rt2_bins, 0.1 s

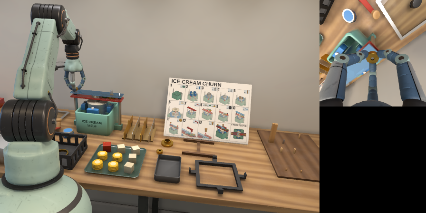R 587 29 208, 0 0 -100, 100 10 0, 23, tips 0 -20 146, 17 10 146, -17 10 146. Base. Camera -735 -312 679, 92 -6 -39, -5 -100 5

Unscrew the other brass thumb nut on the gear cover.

0 128 128 128 128 128 173 240 128 128 128 128 128 128 128 128 128 128 128 128
